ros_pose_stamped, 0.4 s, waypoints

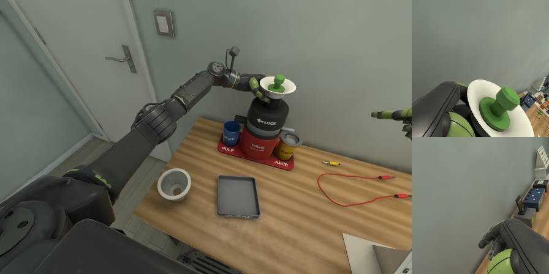R 524 -280 378, 78 25 -57, 31 -95 0, 32, tips 15 15 124, 15 79 125, 6 44 75, -10 40 66, -21 39 59. L 645 -20 299, -39 -85 -35, -91 42 0, 52, tips 16 -13 124, 24 -80 126, 6 -81 125, -10 -41 57, -21 -40 52. Base. Head 21 47. Camera 98 27 613, 64 25 -73, 36 -93 0
right_pose: {position: {x: 0.5242, y: -0.2802, z: 0.3775}, orientation: {x: -0.876, y: -0.138, z: -0.456, w: 0.072}}
right_gripper: {position: 0.0316}
right_thumb: {thumb_x: 0.0151, thumb_y: 0.0145, thumb_z: 0.1244}
right_index: {index_x: 0.0151, index_y: 0.0787, index_z: 0.1255}
right_middle: {middle_x: 0.0062, middle_y: 0.0436, middle_z: 0.0745}
right_ring: {ring_x: -0.0099, ring_y: 0.0400, ring_z: 0.0659}
right_little: {little_x: -0.0207, little_y: 0.0390, little_z: 0.0595}
left_pose: {position: {x: 0.6450, y: -0.0196, z: 0.2994}, orientation: {x: 0.442, y: -0.691, z: 0.309, w: 0.481}}
left_gripper: {position: 0.0523}
left_thumb: {thumb_x: 0.0157, thumb_y: -0.0131, thumb_z: 0.1244}
left_index: {index_x: 0.0239, index_y: -0.0801, index_z: 0.1255}
left_middle: {middle_x: 0.0065, middle_y: -0.0806, middle_z: 0.1250}
left_ring: {ring_x: -0.0100, ring_y: -0.0413, ring_z: 0.0566}
left_little: {little_x: -0.0214, little_y: -0.0404, little_z: 0.0520}
base: {forward: 0.0000, left: 0.0000, turn_left: 0.000}
head: {pan: 0.366, tilt: 0.818}

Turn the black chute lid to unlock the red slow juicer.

right_pose: {position: {x: 0.5242, y: -0.2799, z: 0.3777}, orientation: {x: -0.876, y: -0.138, z: -0.456, w: 0.071}}
right_gripper: {position: 0.0313}
right_thumb: {thumb_x: 0.0152, thumb_y: 0.0152, thumb_z: 0.1244}
right_index: {index_x: 0.0151, index_y: 0.0789, index_z: 0.1255}
right_middle: {middle_x: 0.0066, middle_y: 0.0440, middle_z: 0.0739}
right_ring: {ring_x: -0.0099, ring_y: 0.0401, ring_z: 0.0664}
right_little: {little_x: -0.0207, little_y: 0.0394, little_z: 0.0597}
left_pose: {position: {x: 0.6439, y: -0.0192, z: 0.2972}, orientation: {x: 0.481, y: -0.665, z: 0.334, w: 0.463}}
left_gripper: {position: 0.0375}
left_thumb: {thumb_x: 0.0174, thumb_y: -0.0436, thumb_z: 0.1182}
left_index: {index_x: 0.0225, index_y: -0.0646, index_z: 0.1233}
left_middle: {middle_x: 0.0060, middle_y: -0.0639, middle_z: 0.1208}
left_ring: {ring_x: -0.0100, ring_y: -0.0433, ring_z: 0.0556}
left_little: {little_x: -0.0211, little_y: -0.0406, little_z: 0.0518}
base: {forward: -0.0001, left: 0.0000, turn_left: 0.000}
